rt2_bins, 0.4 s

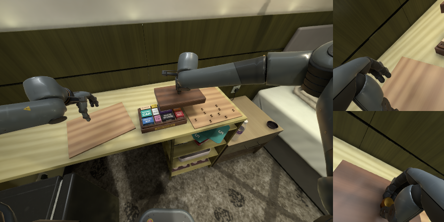R 679 -57 151, -1 0 -100, 100 -3 -1, 17, tips 16 30 123, 25 62 124, 6 63 124, -13 42 57. L 515 359 145, -1 0 -100, -99 -12 1, 73, tips 17 -2 123, 28 -91 125, 6 -92 124, -13 -40 67. Base. Camera 131 1 561, 69 1 -73, 2 -100 0

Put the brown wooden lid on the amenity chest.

0 91 176 126 128 128 131 249 128 128 128 128 128 128 128 128 128 128 128 128 128 128 128 128 128 128 60 128 128 128 128 128 128 128 128 128 128 128 128 128 128 128
